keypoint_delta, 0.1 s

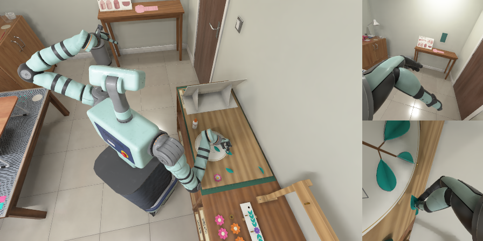R 325 1009 436, 47 63 -61, 77 5 64, 0, tips 13 32 105, 14 41 105, 6 37 56. L -378 526 890, 61 57 55, 67 0 -74, 81, tips 13 10 103, 18 -89 104, 3 -89 105. Base. Camera 1065, 1 83 55, 100 -1 0

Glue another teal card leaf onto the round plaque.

R451498511496510506496510507t501507498i501495499m500500500 L500500500 B500500500
